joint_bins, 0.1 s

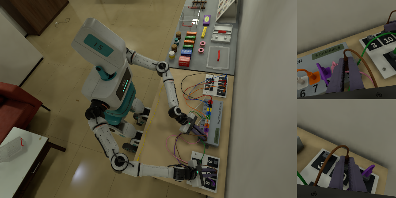R joints 83 45 -101 57 -69 24 -20, 753 -337 59, 72 27 -63, 34 -94 -2, 11. L joints 86 -9 -104 59 -136 52 74, 673 -142 79, 74 -22 -64, -28 -96 0, 11. Torso joints 313. Base. Camera 594 -500 1129, -28 45 -85, 95 28 -17

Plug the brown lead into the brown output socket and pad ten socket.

126 126 126 125 127 126 130 0 126 127 127 124 130 127 125 0 128 128 128 128
